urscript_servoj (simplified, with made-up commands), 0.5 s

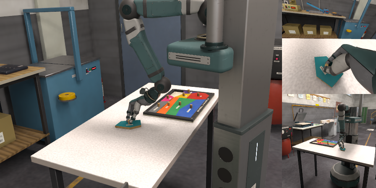R joints -27 80 127 -73 50, 372 199 830, 5 54 -84, 98 -18 -5, 2, tips 15 33 125, 16 57 126, 7 44 68. Torso joints 830. Base. Camera -569 985 1369, 70 -64 -32, -69 -72 -5
servoj([-0.4713, 1.3999, 2.2248, -1.2749, 0.8648])
rq_move(249)
set_thumb([0.015, 0.033, 0.125])
set_index([0.016, 0.057, 0.126])
set_middle([0.007, 0.044, 0.068])
set_torso([0.830])
set_base([0.000, 0.000, 0.0000])

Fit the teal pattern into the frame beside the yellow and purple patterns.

servoj([-0.4986, 1.2883, 2.2303, -1.0702, 0.4122])
rq_move(255)
set_thumb([0.015, 0.039, 0.123])
set_index([0.017, 0.050, 0.124])
set_middle([0.006, 0.043, 0.067])
set_base([0.000, 0.000, 0.0002])
